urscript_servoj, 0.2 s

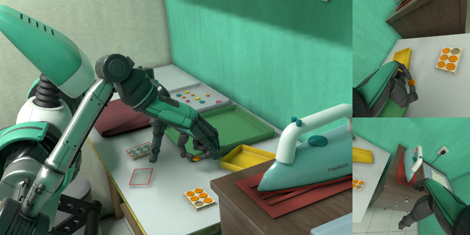R joints 135 85 -68 110 -87 101 -156, 451 -389 1081, 0 -1 -100, 100 0 0, 96, tips 15 -12 123, 21 106 124, 4 106 125, -13 107 122, -28 104 102. L joints 102 30 -78 118 55 -88 67, 505 -21 848, -1 2 -100, -96 29 1, 9, tips 18 -30 107, 18 -63 108, 7 -45 64, -10 -42 57, -22 -41 52. Torso joints 110. Base. Camera 421 -1155 1505, 3 91 -41, 99 -9 -11
servoj([2.3508, 1.4863, -1.1845, 1.9145, -1.5248, 1.7642, -2.7175]) # right
rq_move(0) # right
set_thumb([0.015, -0.012, 0.123]) # right
set_index([0.021, 0.106, 0.124]) # right
set_middle([0.004, 0.106, 0.125]) # right
set_ring([-0.013, 0.107, 0.122]) # right
set_little([-0.028, 0.104, 0.102]) # right
servoj([1.7826, 0.5221, -1.3566, 2.0550, 0.9666, -1.5316, 1.1773]) # left
rq_move(231) # left
set_thumb([0.018, -0.030, 0.107]) # left
set_index([0.018, -0.063, 0.108]) # left
set_middle([0.007, -0.045, 0.064]) # left
set_ring([-0.010, -0.042, 0.057]) # left
set_little([-0.022, -0.041, 0.052]) # left
set_torso([0.110])
set_base([0.000, 0.000, 0.0000])

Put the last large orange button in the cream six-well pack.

servoj([2.3504, 1.4868, -1.1847, 1.9141, -1.5241, 1.7631, -2.7176]) # right
servoj([1.8067, 0.3449, -1.3917, 1.9511, 0.9385, -1.5473, 1.2344]) # left
rq_move(255) # left
set_thumb([0.017, -0.033, 0.105]) # left
set_index([0.019, -0.058, 0.106]) # left
set_little([-0.021, -0.041, 0.052]) # left
set_base([0.000, 0.000, 0.0001])
